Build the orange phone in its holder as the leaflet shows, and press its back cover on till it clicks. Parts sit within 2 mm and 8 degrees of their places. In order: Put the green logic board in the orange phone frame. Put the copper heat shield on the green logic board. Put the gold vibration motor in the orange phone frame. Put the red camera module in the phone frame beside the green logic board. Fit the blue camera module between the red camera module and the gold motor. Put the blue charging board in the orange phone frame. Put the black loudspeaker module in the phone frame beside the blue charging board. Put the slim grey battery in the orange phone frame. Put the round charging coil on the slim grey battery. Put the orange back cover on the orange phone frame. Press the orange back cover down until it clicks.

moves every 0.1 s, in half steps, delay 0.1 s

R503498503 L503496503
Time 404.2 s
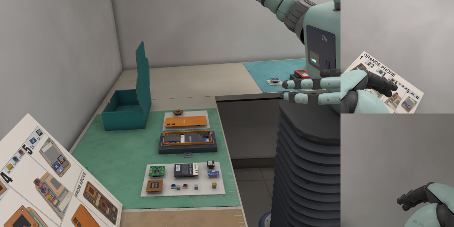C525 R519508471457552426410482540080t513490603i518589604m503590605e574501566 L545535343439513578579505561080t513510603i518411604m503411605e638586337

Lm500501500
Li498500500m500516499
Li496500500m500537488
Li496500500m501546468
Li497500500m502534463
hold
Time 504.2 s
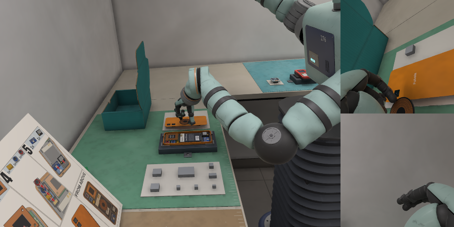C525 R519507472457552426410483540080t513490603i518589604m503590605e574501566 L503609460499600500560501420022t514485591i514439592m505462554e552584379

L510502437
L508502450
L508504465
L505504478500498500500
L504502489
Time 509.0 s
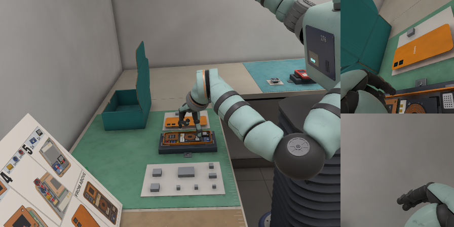C525 R519507472457552426410483540080t513490603i518589604m503590605e574501566 L505606442498600497562499421055t514506604i512414604m505463562e556581364

hold
hold
hold
L502492512500506500500
L500488526500514500500
L499490545502524499500e481500539
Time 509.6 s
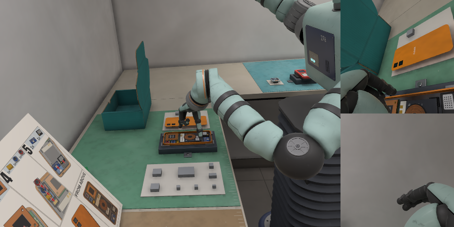C525 R519507472457552426410483540080t513490603i518589604m503590605e574501566 L505606443498600497560499420059t513511603i513415605m505463562e556581365

L500492562503536497500e475500554
L500496578503544497500e468494568
L496500586502548499500e467492579
L498502585502548499500
L498506577504544499500
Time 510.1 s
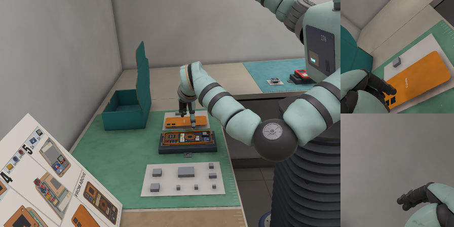C525 R519508472457552426410483540080t513490603i518589604m503590605e574501566 L504605462499600499529499404059t513511603i513415605m505463562e548580381

L500510562504536499500
L501514548503528500500
L501516530501518502500
L500514516501510502500
hold
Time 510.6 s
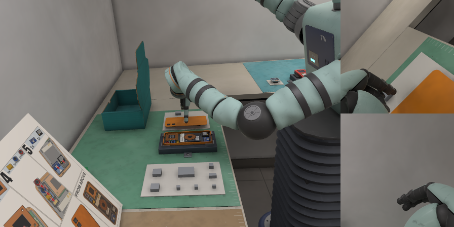C525 R519507472457552426410483540080t513490603i518589604m503590605e574501566 L504609478501600501498501400059t513511603i513415605m505463562e545578398

hold
hold
hold
hold
hold
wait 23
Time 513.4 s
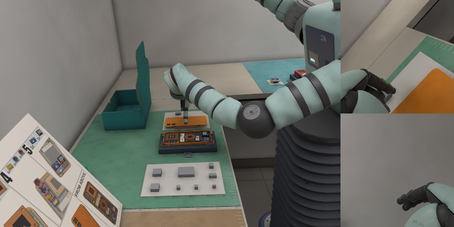C525 R519507472457552426410483540080t513490603i518589604m503590605e574501566 L504610479500600501496502400060t513511603i513413604m505463562e545578399

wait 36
L502504496
L501512494498502501500
L502516496
L503516497500500500500
L502514499
L502508499
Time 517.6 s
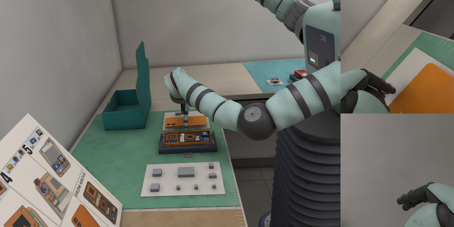C525 R519508472457552426410483540080t513490603i518589604m503590605e574501566 L504614478500600501495501400060t513511603i513413604m505463562e546580399

hold
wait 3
L502498499
Lt500491502i500503501
Lt500489502i500505501
Lt500491501i500505501
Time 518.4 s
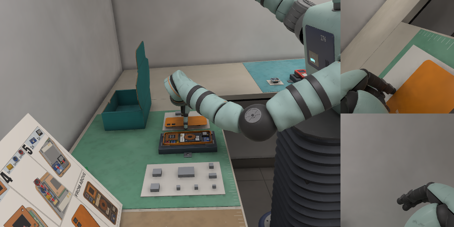C525 R519507472457552426410483540080t513490603i518589604m503590605e574501566 L503616478500600501495501400055t513506604i513415605m505463562e546580400

Lt500495500i500503500
Lt500499500i500498499
Lt500494501i500502500m500500499
Lt500489501i500506501m500500497
Lt500488501i500508501
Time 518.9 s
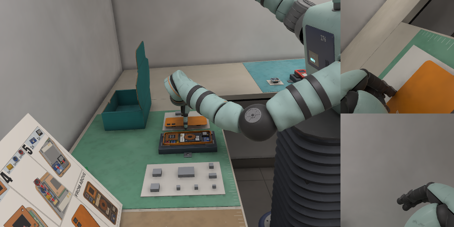C525 R519507472457552426410483540080t513490603i518589604m503590605e574501566 L504616478500600501495501400048t513502604i513419606m505463562e546580400

Lt500488501i500508501m500500497
Lm500500497
L503496497
L503486497m500500497
L502474496
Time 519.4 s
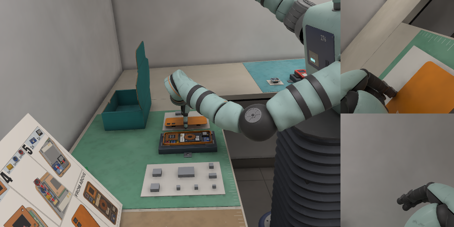C525 R519508472457552426410483540080t513490603i518589604m503590605e574501566 L504615478500600501495501400046t512501604i513421607m505463557e546580399

L501462486
L501458470t500493500i500502500m500500498
L502464443i500500499m500500498
L505474421t500505499i500486497m500500507
L504484411t500500499i500487497
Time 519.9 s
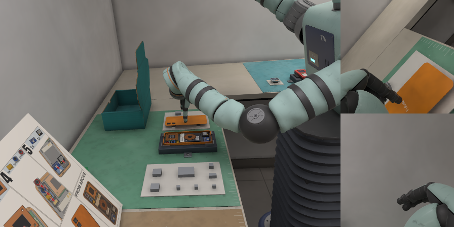C525 R519507472457552426410483540080t513490603i518589604m503590605e574501566 L504606469500600501495501400028t513489605i513432608m505463554e545577392

L502492423t500497499i500489497m500500507
L501496460i500495498
Lt500495500i500496498
L501498502500500500500t500496500i500497498
Li500492498
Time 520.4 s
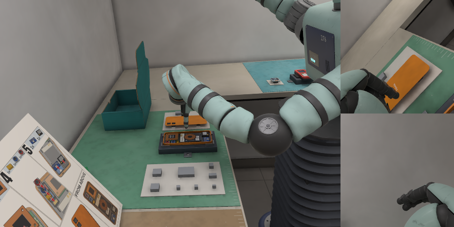C525 R519507472457552426410483540080t513490603i518589604m503590605e574501566 L503605457500600501495501400030t513486604i513423607m505464562e547578380

Lt500497500
hold
Lt500498500
Lt500498500
Lt500498500
Lt500498500
hold
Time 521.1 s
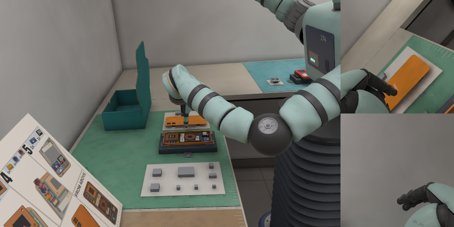C525 R519507472457552426410483540080t513490603i518589604m503590605e574501566 L503605457500600501495501400028t513481604i513417606m505463563e547578381

Lt500499500
Lt500499500
Lt500502500i499500500
Lt500497499i500505501m500500499
Lt499500500i500501499m500500499
Lt499499500i500501499m500500501
Li500501499m500500501
Lt500499501i500505500
Li500505500
